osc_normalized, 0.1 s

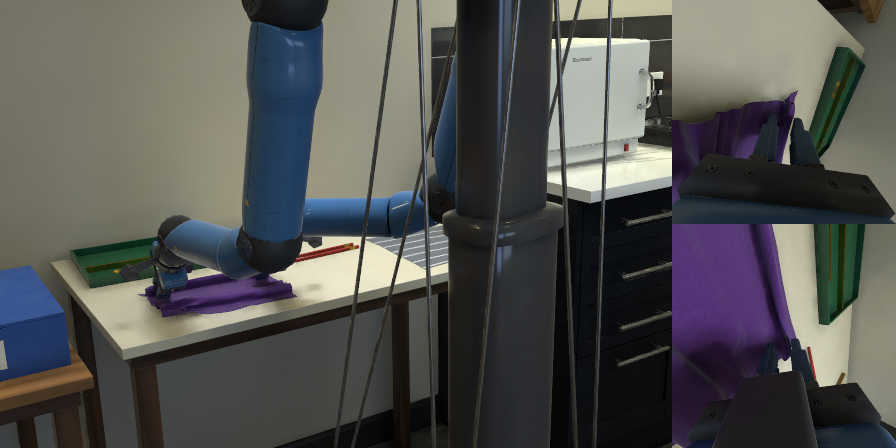R 577 -62 25, 71 -18 -68, 65 -17 74, 22. L 630 149 25, 72 -18 -67, 65 -16 74, 21. Base. Camera -798 895 568, 73 -63 -26, -66 -75 -4

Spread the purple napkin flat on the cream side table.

[-0.023, 0.003, 0.039, 0.026, 0.096, 0.000, 0.47, -0.026, 0.007, 0.035, 0.030, 0.101, 0.000, 0.47, 0.000, 0.000, 0.000]
